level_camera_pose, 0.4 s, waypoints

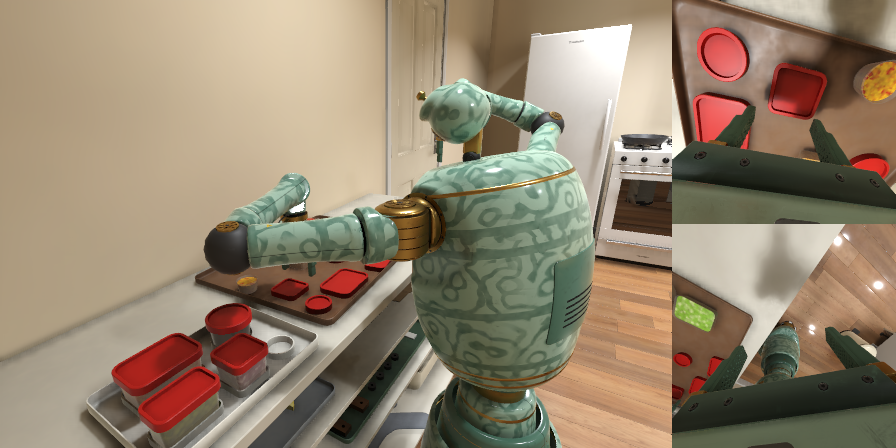R 406 211 1269, 0 100 1, 97 0 22, 110. L -118 418 874, 0 100 0, -85 0 53, 77. Base. Camera 484, -1 33 95, 100 5 0
R601553567500600501597500522110 L470605469500600500415500553077 B500500500

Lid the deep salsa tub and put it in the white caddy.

L471605470500600501415500552077
